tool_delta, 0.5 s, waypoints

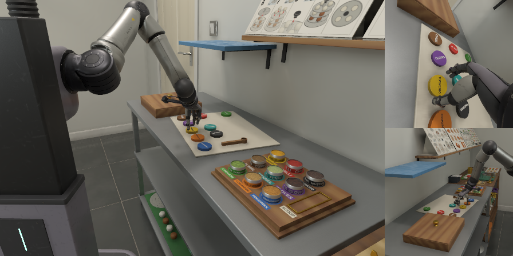R 0 375 951, 0 100 0, 41 0 91, 62, tips 12 2 104, 20 76 106, 5 77 105, -9 34 56. Base. Camera 416, 0 38 92, 100 0 0

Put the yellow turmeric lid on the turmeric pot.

R502502519499500499501t500500500i500500500m500500500r500500500 B500500500
